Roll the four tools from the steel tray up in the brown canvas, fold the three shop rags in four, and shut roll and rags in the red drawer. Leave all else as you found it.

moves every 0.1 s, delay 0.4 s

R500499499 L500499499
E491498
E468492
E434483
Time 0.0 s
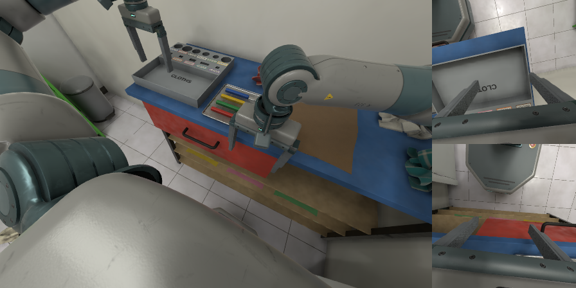C557 R528603304500600500415500553128e611546294 L443583394500600500415500553128e378531341 E532557

E400474
E374467
E361464
L501498499 E362465
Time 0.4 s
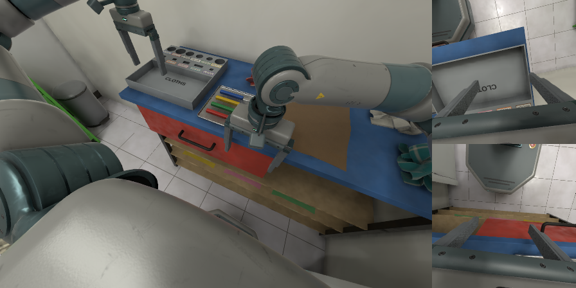C556 R523604305500600500412500547128e607546301 L432584390500600500412500547128e371531333 E528556

E377469
E405476
E442485
hold
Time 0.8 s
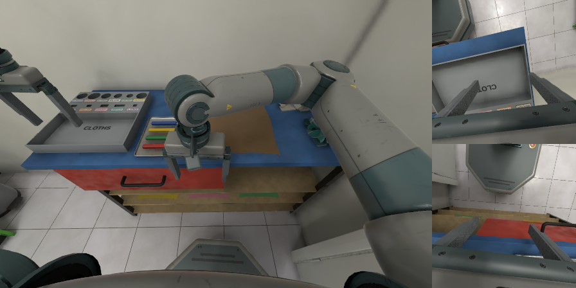C549 R489606306500600500400500505128e567549338 L371586344500600500400500505128e340533266 E503549

hold
hold
hold
hold
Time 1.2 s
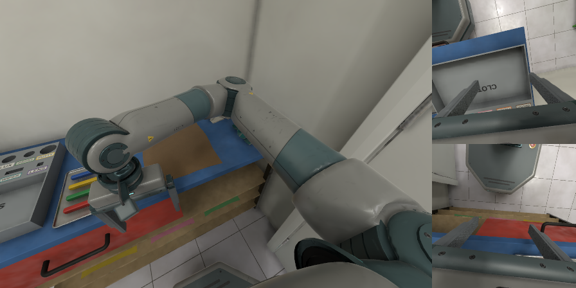C543 R456608291500600500409500460128e511551355 L334588272500600500408500460128e341536189 E476542

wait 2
R501497500 L501496499
R501492500e500493500 L501491499e500492501
R501485500e500486500 L501484499e500485501
R501477500e500479500 L502477500e500478502
R502471499e500474500 L502470500e500475502
R501470499e500474500 L502470500e500474502
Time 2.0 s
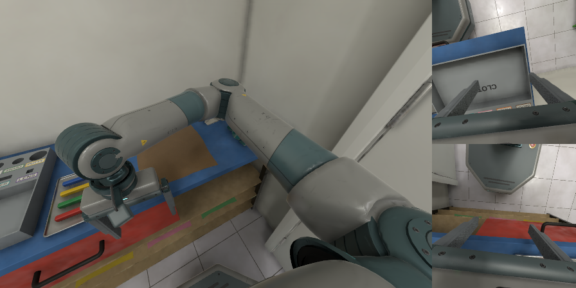C542 R455608290500600500409500458128e509551355 L333588269500600500409500458128e342536186 E475542

R501471499e500474500 L501470499e500474502
R501474499e500476500 L501473499e500475501
R501475500e500477500 L501474499e500476501
R501477500e500479500 L501476500e499477501
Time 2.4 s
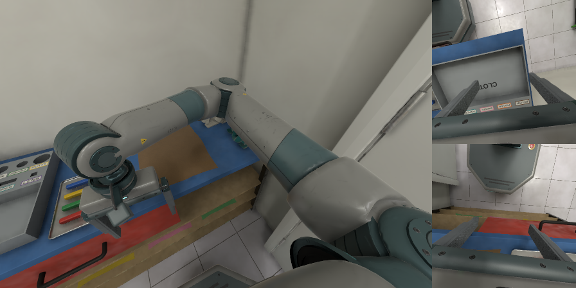C542 R455607291500600500409500458128e509550355 L333587269500600500409500458128e342535186 E475542

R501475500e500477500 L501475500e499474501
R501471499e500473500 L501471500e499471501
R502468499e500470500 L502468499e500469501
R502469499e500471500 L502469499e500470501
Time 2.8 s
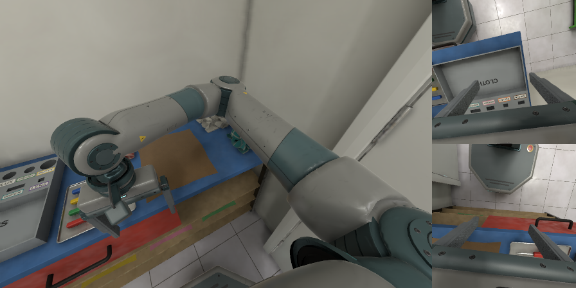C542 R455606290500600500409500458128e509549355 L333586269500600500409500458128e342535186 E475542

R501471500e500473500 L502471499e500471501
R501472500e500473500 L501471500e500472502
R501474500e500475500 L501473500e500474502
R501475499e500477500 L501474500e499475501
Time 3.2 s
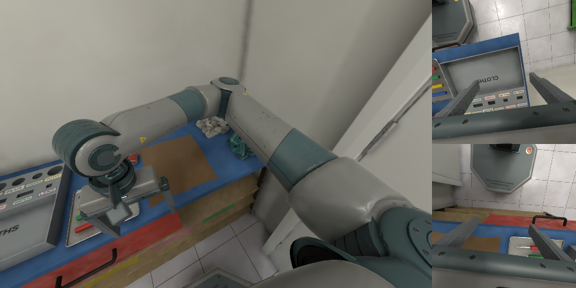C542 R455607290500600500409500458128e509550355 L333587269500600500409500458128e342536186 E475542

R501473499e500475500 L501473499e500474501
R501475499e500477500 L501475499e500475501
R501477500e500478500 L502476499e500476501
R502478500e500479500 L502477500e499477502
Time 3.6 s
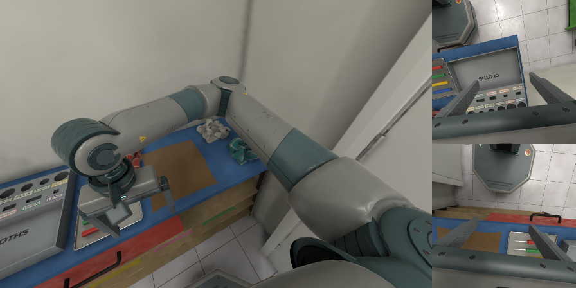C542 R455606291500600500409500458128e509550355 L333586269500600500409500458128e342535186 E475542

R502474500e500475500 L502473500e499474502
R502472499e500473500 L501471500e499471502
R501473499e500474500 L501472499e500470501
R501479499e500479500 L501478499e500474501
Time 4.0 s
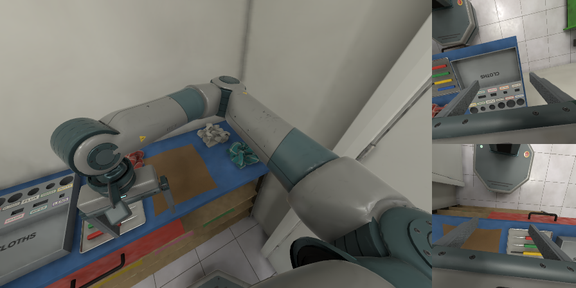C542 R455606290500600500409500458128e509550355 L333586268500600500409500458128e342535186 E475542

R501486500e500486500 L501485499e500483501
R501492500
hold
hold
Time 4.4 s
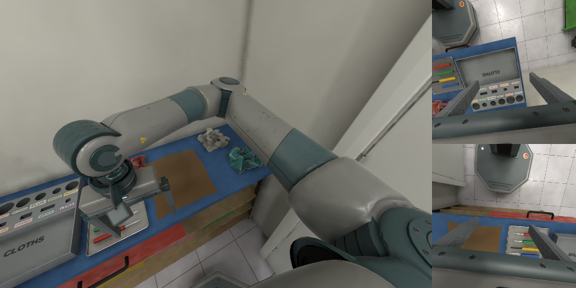C542 R455607290500600500409500458128e509550355 L333587269500600500409500458128e342536186 E475542

hold
B503503500
B512512500
B522523499
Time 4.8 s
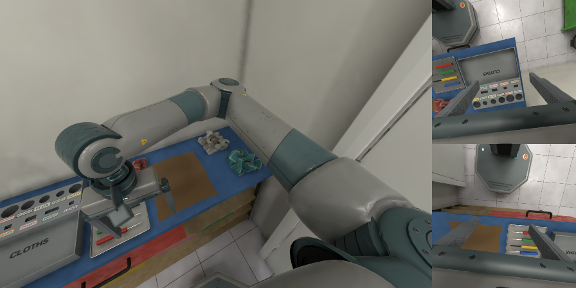C542 R455608290500600500409500458128e509551355 L333588269500600500409500458128e342536185 E475542

B530531499
B531532499
B525526499
B513514499
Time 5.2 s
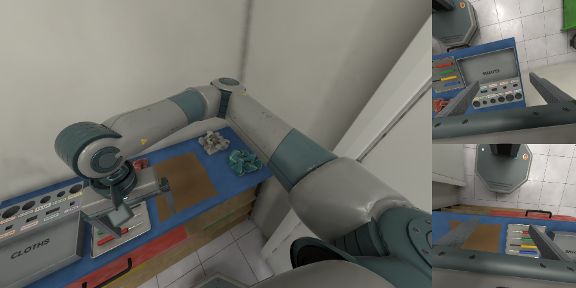C542 R455608291500600500409500458128e507551356 L333587269500600500409500458128e340536186 E475542

hold
hold
hold
L498502501
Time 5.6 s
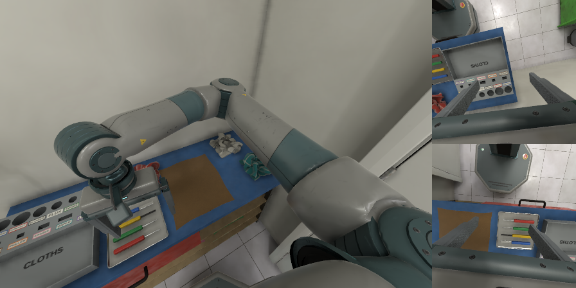C542 R456609290501600500409501458128e511551354 L333589268501600499409501458128e344535185 E475542

hold
hold
hold
hold
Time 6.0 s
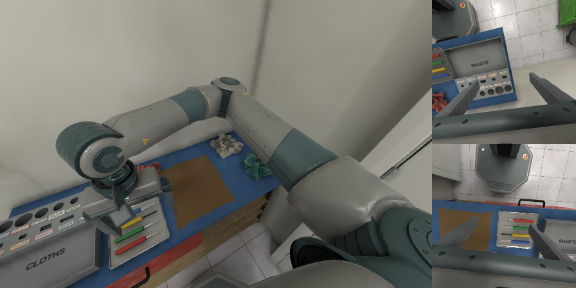C542 R455608291499600500409500458128e508551356 L333587268500600500409500458128e341536186 E475542

hold
hold
hold
R501498499 L501498499
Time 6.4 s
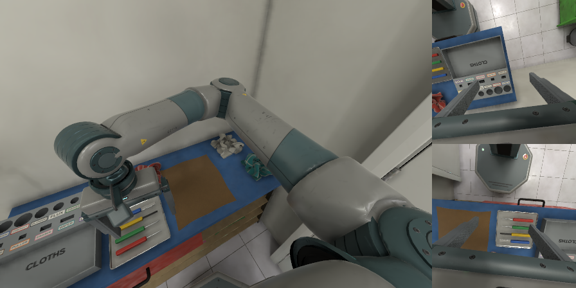C542 R455608290500600500409500458128e509551355 L333588268500600500409500458128e342536185 E475542

R502494499e500496500 L502493499e500494502
R502487499e500489500 L502486499e500487502
R502478500e500480500 L502477500e500479502
R501470500e500473500 L502469500e500474503
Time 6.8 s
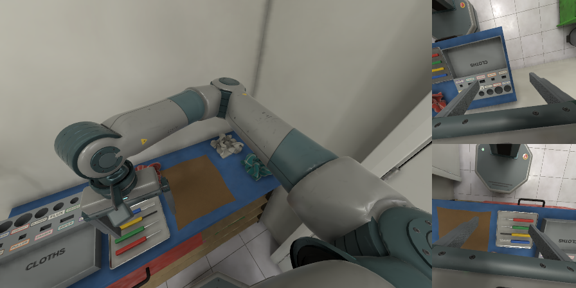C542 R455608290500600500409500458128e509551355 L333588268500600500409500458128e342536185 E475542

R501470500e500473500 L502469500e500473503
R501472499e500475500 L502472499e500474502
R502474499e500476500 L501473499e500475502
R501476499e500478500 L501476499e499476502
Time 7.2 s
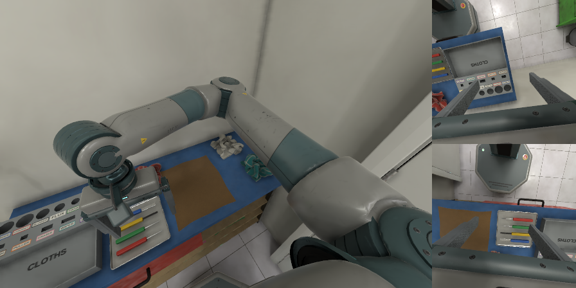C542 R455607290500600500409500458128e509550355 L333587268500600500409500458128e342535185 E475542

R501473499e500475500 L501473499e499474502
R501471499e500473500 L502471499e499471502
R502469499e500471500 L502468500e500469502
R502471500e500473500 L502470500e500471502
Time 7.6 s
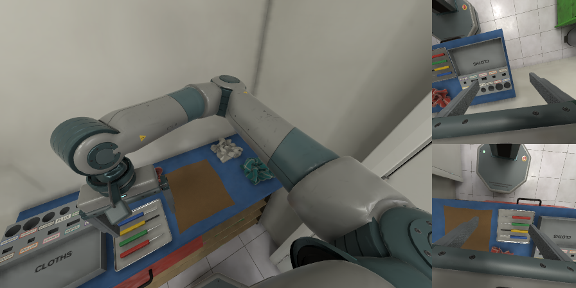C542 R455606290500600500409500458128e509549355 L333586268500600500409500458128e342535185 E475542

R502473500e500475500 L502472500e500473502
R501474500e500476500 L501474499e500474502
R501478500e500479500 L501477499e500476501
R501485499e500484500 Le499480501
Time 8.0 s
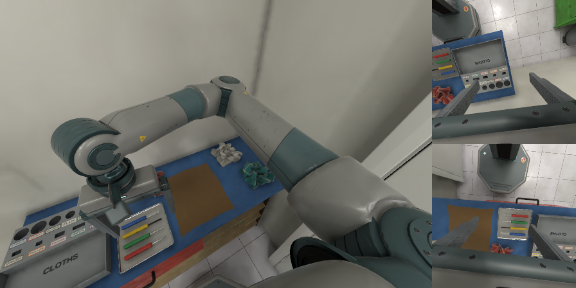C542 R455606290500600500409500458128e509549355 L333586268500600500409500458128e342535185 E475542

hold
hold
hold
hold
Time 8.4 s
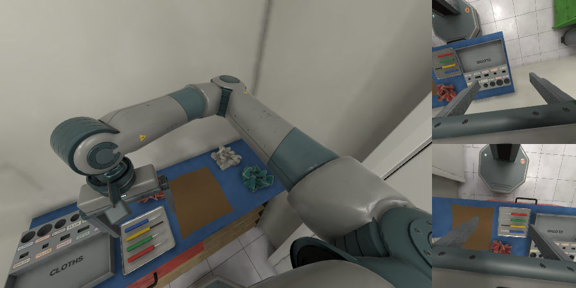C542 R455606291500600500409500458128e509549355 L333586268500600500409500458128e342535185 E475542

hold
hold
E504505
E519524
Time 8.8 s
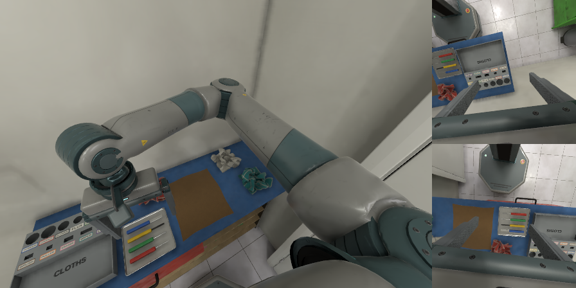C542 R455609290500600500409500458128e509551355 L333589268500600500409500458128e342536185 E475542

E539548
E552563
E547558
hold
L502498499
hold
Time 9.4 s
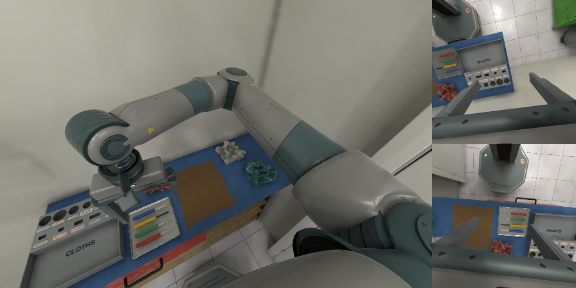C547 R459607294500600500407500463128e517549355 L336587280500600500407500464128e340534196 E479546

hold
hold
hold
hold
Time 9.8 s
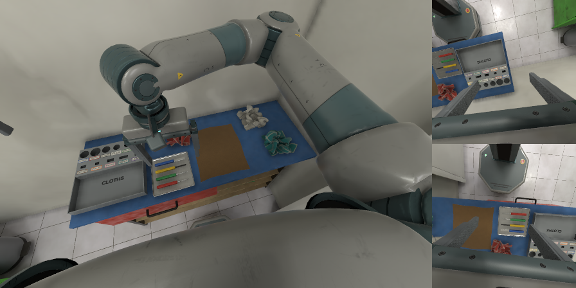C558 R470603302500600500402500479128e537545354 L346583308500600500402500479128e336531224 E488558

R498508500500506500495
R495517501500513500490
R492524502500518500500
R490527503500521500496
R490528503500521500500
R490528503500522501495
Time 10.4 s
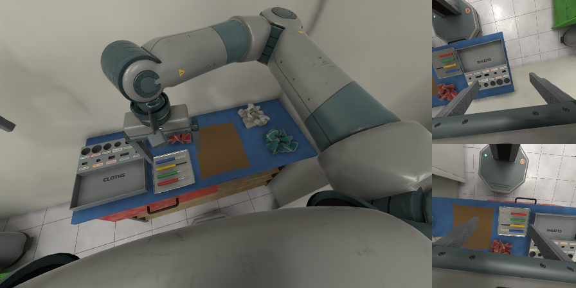C558 R470603303500600500402500480123e537545353 L346583308500600500402500479128e336530225 E488558

R490528502501521501500
R490528502501521501495
R490528502501521500500
R490529503500522500495
